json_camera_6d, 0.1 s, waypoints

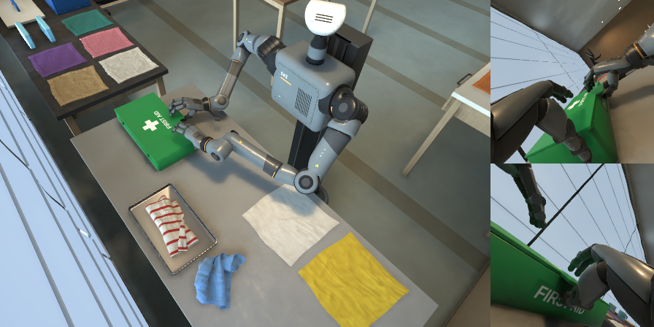R -322 -222 1451, -80 51 31, -54 -38 -75, 43, tips 17 17 123, 26 76 124, 6 77 125, -15 77 121. L -252 -115 1351, -54 13 83, 59 76 26, 96, tips 17 13 121, 29 -106 123, 6 -107 125, -18 -107 121. Base. Camera 1106, 3 -60 -80
{"right": {"position": [-0.322, -0.222, 1.451], "rotation": [0.268, 0.768, -0.582, -0.537, -0.382, -0.752], "gripper": 0.043, "thumb": [0.017, 0.017, 0.123], "index": [0.026, 0.076, 0.124], "middle": [0.006, 0.077, 0.125], "ring": [-0.015, 0.077, 0.121]}, "left": {"position": [-0.252, -0.115, 1.351], "rotation": [0.599, -0.631, 0.493, 0.590, 0.764, 0.262], "gripper": 0.096, "thumb": [0.017, 0.013, 0.121], "index": [0.029, -0.106, 0.123], "middle": [0.006, -0.107, 0.125], "ring": [-0.018, -0.107, 0.121]}, "base": [0.000, 0.000, 0.000]}

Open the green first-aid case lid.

{"right": {"position": [-0.323, -0.222, 1.452], "rotation": [0.267, 0.769, -0.581, -0.544, -0.377, -0.750], "gripper": 0.043, "thumb": [0.017, 0.019, 0.123], "index": [0.026, 0.075, 0.124], "middle": [0.006, 0.075, 0.125], "ring": [-0.015, 0.075, 0.121]}, "left": {"position": [-0.252, -0.115, 1.350], "rotation": [0.591, -0.635, 0.498, 0.598, 0.759, 0.258], "gripper": 0.096, "thumb": [0.017, 0.013, 0.122], "index": [0.029, -0.107, 0.123], "middle": [0.006, -0.108, 0.124], "ring": [-0.018, -0.107, 0.121]}, "base": [0.000, 0.000, 0.001]}
